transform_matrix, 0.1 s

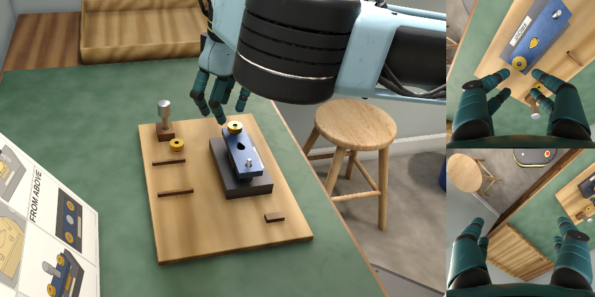R 500 -147 1115, 0 0 -100, 0 100 0, 112, tips 19 -66 131, 19 66 131, -19 66 131, -19 -66 131. L 467 169 910, 0 0 -100, 20 98 0, 33, tips 18 25 131, 19 -24 131, -19 -25 131, -19 25 131. Camera 179 743 1334, 34 -70 -63, -88 -47 4
right matrix: -1.000 0.000 -0.003 0.500 0.000 1.000 0.000 -0.147 0.003 0.000 -1.000 1.115; gripper: 0.112; thumb: 0.019 -0.066 0.131; index: 0.019 0.066 0.131; middle: -0.019 0.066 0.131; ring: -0.019 -0.066 0.131
left matrix: -0.980 0.197 -0.004 0.467 0.197 0.980 0.000 0.169 0.004 -0.001 -1.000 0.910; gripper: 0.033; thumb: 0.018 0.025 0.131; index: 0.019 -0.024 0.131; middle: -0.019 -0.025 0.131; ring: -0.019 0.025 0.131

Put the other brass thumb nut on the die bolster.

right matrix: -1.000 0.002 -0.003 0.499 0.002 1.000 0.000 -0.147 0.003 0.000 -1.000 1.115
left matrix: -0.936 -0.353 -0.005 0.478 -0.353 0.936 -0.003 0.178 0.005 -0.001 -1.000 0.912; gripper: 0.032; index: 0.019 -0.025 0.131; ring: -0.019 0.024 0.131
